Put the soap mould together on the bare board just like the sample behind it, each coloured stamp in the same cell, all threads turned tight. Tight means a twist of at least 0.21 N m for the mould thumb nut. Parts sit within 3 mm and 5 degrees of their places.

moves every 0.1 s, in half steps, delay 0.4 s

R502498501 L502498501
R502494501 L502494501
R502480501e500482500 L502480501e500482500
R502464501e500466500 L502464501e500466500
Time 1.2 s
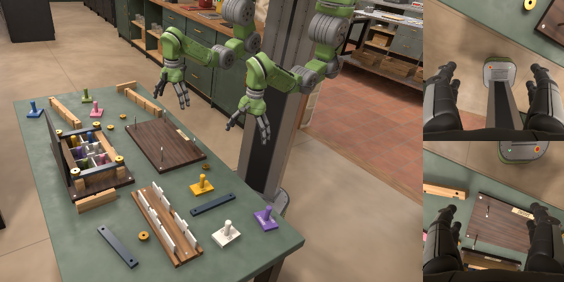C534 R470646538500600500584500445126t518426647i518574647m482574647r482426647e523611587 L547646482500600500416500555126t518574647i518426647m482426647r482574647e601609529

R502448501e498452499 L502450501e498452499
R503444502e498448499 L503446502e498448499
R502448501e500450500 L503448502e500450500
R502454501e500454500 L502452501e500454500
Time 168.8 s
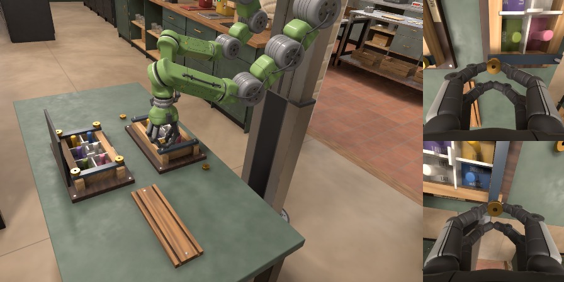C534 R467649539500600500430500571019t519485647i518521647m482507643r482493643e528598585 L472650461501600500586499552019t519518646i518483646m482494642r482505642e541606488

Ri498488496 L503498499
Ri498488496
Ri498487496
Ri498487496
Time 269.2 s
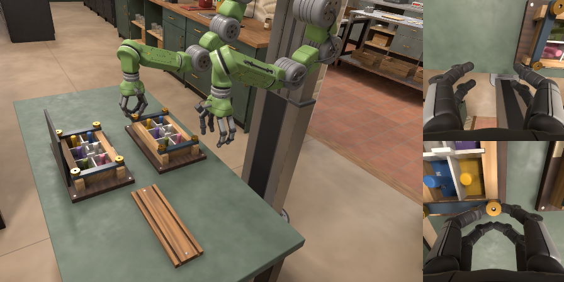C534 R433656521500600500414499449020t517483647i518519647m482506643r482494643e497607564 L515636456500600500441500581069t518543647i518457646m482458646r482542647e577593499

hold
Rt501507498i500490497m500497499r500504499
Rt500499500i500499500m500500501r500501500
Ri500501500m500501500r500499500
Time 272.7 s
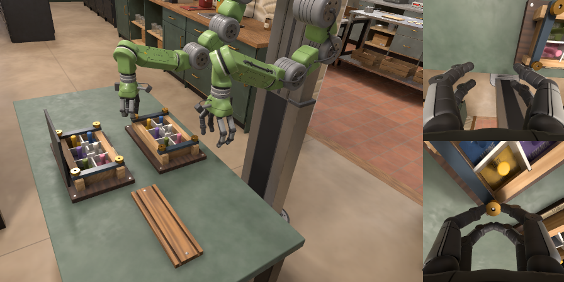C534 R431656517500600500490500400019t517483646i518517646m482505641r482495641e494604561 L515636456500600500441500581069t518543647i518457646m482458646r482542647e577593499

R502498504500524500500t502519492i499472487m500487493r500513493
R502498504500518500500i499473488m500487494r500513494
Rt502518492i499474488m500488494r500512494
Rt503518493i499474489m500489495r500511495
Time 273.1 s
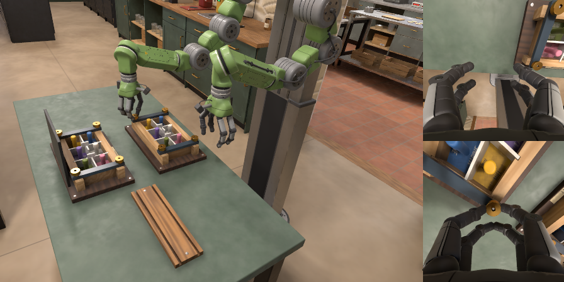C534 R432656519500600500462500407019t516482646i518518646m482505642r482495642e495605562 L515636456500600500441500581069t518543647i518457646m482458646r482542647e577593499

Rt503517493i499475489
Ri498475489m500490495r500510495
Ri498476489
Rt502517493i498476489
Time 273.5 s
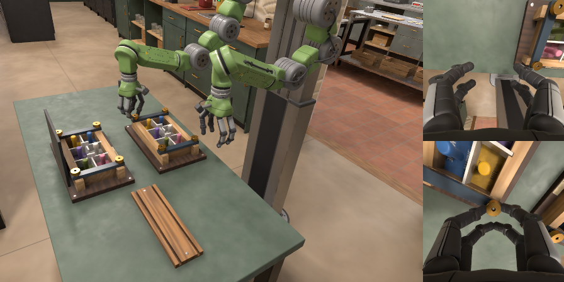C534 R432656519500600500452500412020t516482646i518518647m482505642r482495642e495605562 L515636456500600500441500581069t518543647i518457646m482458646r482542647e577593499

R501498503i498476490
Ri498476490
Ri497476490m500491496r500509496
Ri497476490
Ri497476490
Ri497476490
Rt501508497i498488496m500495498r500505498
Rt500499500i500499500m500499500r500501500
Ri500501500m500501500r500499500
Rt500498500i500501500m500502500r500498500
Rt500498500i500501500m500502500r500498500
Rt500497500i500502500m500503500r500497500
Rt501494500i500505499m500511502r500489502
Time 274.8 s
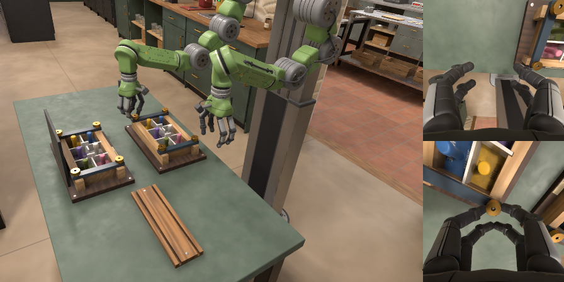C534 R432656519500600500452500412023t516481647i518520647m482507643r482494643e495605562 L515636456500600500441500581069t518543647i518457646m482458646r482542647e577593499

Rt502497500i500505499m500513503r500487503
Ri500502499m500512503r500488503
Rm500508502r500492502
Rr500495501
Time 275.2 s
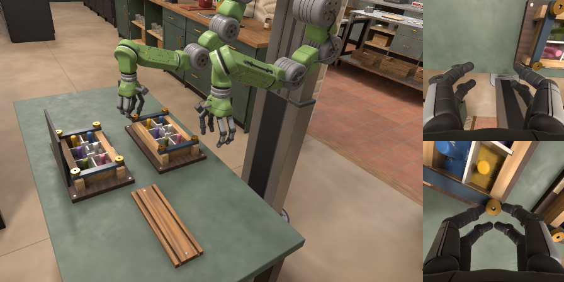C534 R431656519500600500451500413028t516478647i518522648m482509643r482491643e495605562 L515636456500600500441500581069t518543647i518457646m482458646r482542647e577593499

Ri500499500m500503500
hold
hold
R502488501
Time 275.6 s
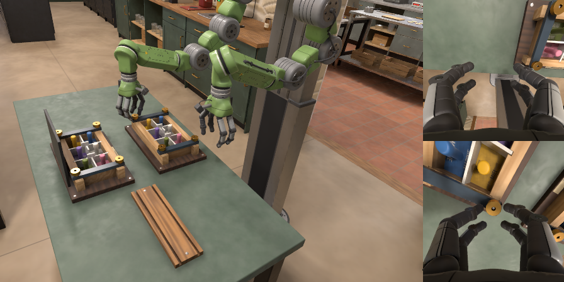C534 R432656519500600500451500413034t518475647i518525646m482522646r482478646e495605562 L515636456500600500441500581069t518543647i518457646m482458646r482542647e577593499

R501476503t500498500i500502500m500503500r500497500
R500466507500502500500t500492500i500508500m500508500r500491500
R497460515500504500500t500487500i500514500m500514500r500486500
R490454537500510500500t500484500i500516500m500516500r500484500
R480454561500518500500i500512500r500488500
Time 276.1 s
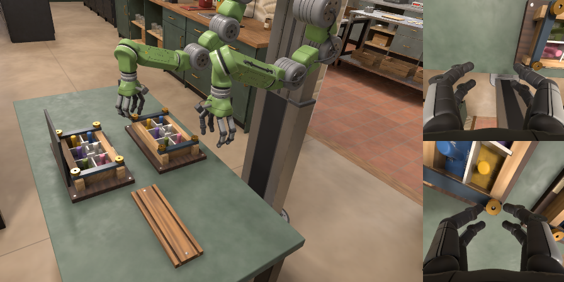C534 R431654519500600500451500413033t518475647i518525646m482524646r482476647e495605562 L515636456500600500441500581069t518543647i518457646m482458646r482542647e577593499

R469456592500526500500
R460458613501530498500m500503500
R460462616501532498500
R466470600501528498500
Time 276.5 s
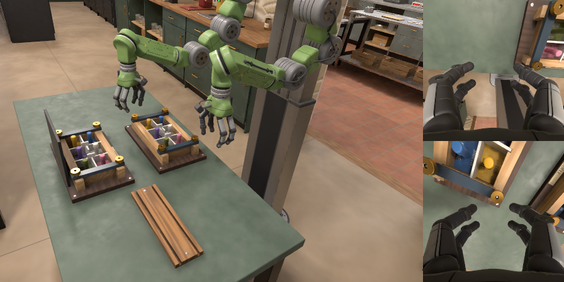C534 R430646524499600500447499415061t518461647i518538647m482538646r482462647e494603563 L515636456500600500441500581069t518543647i518457646m482458646r482542647e577593499

R475480572500520500500
R487488544500512500500
R495494521503506499500
hold
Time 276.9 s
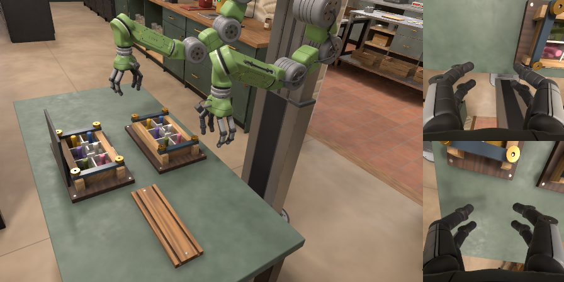C534 R422638546500600499430499428069t518457647i518542647m482542646r482457647e491601571 L515636457500600500441500581069t518543647i518457646m482458646r482542647e577593499

hold
hold
hold
hold
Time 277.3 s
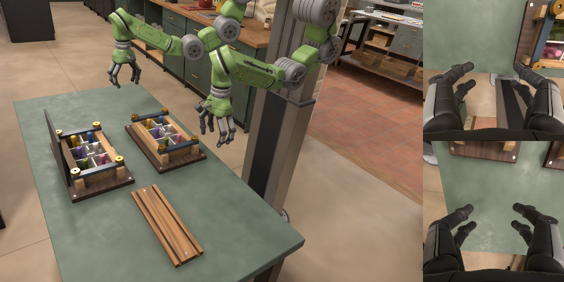C534 R419636554500600500425500434069t518457647i518542647m482543646r482457647e489599575 L515636457500600500441500581069t518543647i518457646m482458646r482542647e577593499

hold
hold
hold
hold
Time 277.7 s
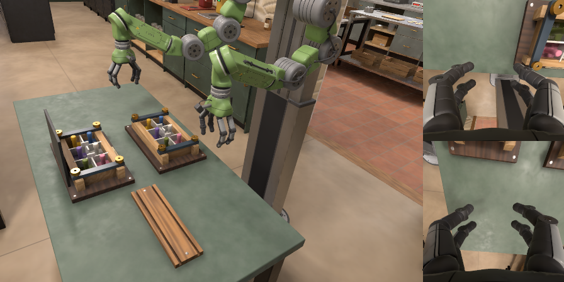C534 R419636554500600500425500434069t518457647i518542647m482543646r482457647e489599575 L515636456500600500441500581069t518543647i518457646m482458646r482542647e577593499

hold
hold
hold
hold
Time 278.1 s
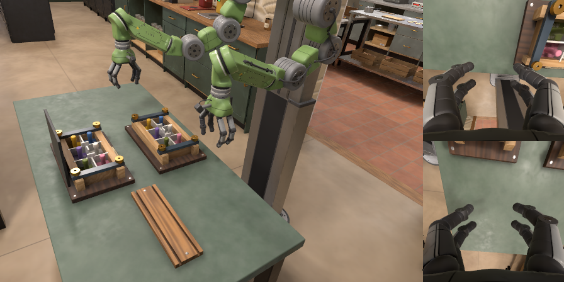C534 R419636554500600500425500434069t518457647i518542647m482543646r482457647e489599575 L515636456500600500441500581069t518543647i518457646m482458646r482542647e577593499

done
